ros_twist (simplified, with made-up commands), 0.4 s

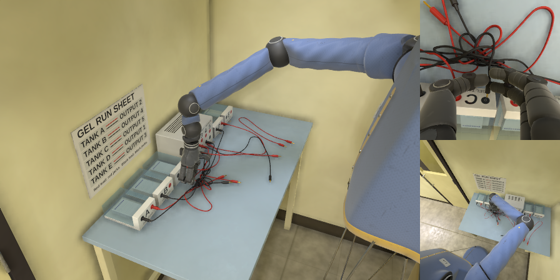R 807 -96 46, 7 2 -100, -16 99 1, 0, tips 0 -14 159, 15 7 159, -15 11 160. Base. Camera 136 843 1016, 43 -71 -55, -86 -51 -2

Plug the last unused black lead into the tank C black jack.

twist: {linear: {x: 0.006, y: -0.001, z: -0.008}, angular: {x: -0.01, y: 0.00, z: -0.01}}
gripper: {position: 0.000}
thumb: {thumb_x: 0.000, thumb_y: 0.000, thumb_z: 0.000}
index: {index_x: 0.000, index_y: 0.000, index_z: 0.000}
middle: {middle_x: 0.000, middle_y: 0.000, middle_z: 0.000}
cmd_vel: {linear: {x: 0.000, y: 0.000}, angular: {z: 0.000}}
